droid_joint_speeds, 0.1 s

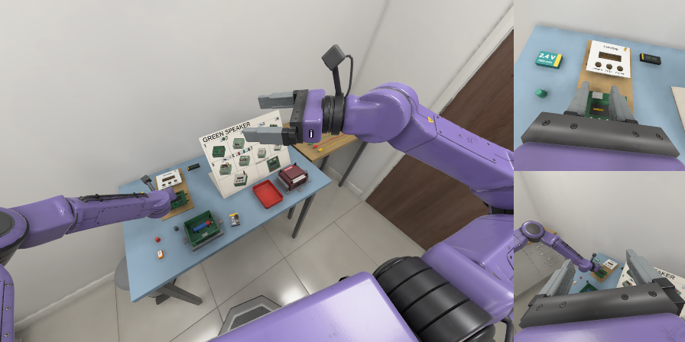R joints 163 87 52 138 106 37 -14, 419 -131 512, 59 78 -21, 81 -57 14, 94. L joints 105 22 33 87 21 47 110, 675 218 64, 75 13 -64, 17 -99 0, 38. Torso joints 832. Base. Head -19 48. Camera 125 -26 696, 63 -22 -74, -33 -95 0

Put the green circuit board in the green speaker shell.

[0.00, 0.00, 0.00, 0.00, 0.00, 0.00, 0.00, 0.00, -0.18, -0.05, 0.03, -0.20, -0.05, -0.06, 0.04, 0.59, 0.000, 0.000, 0.000, 0.00, 0.00, 0.00]
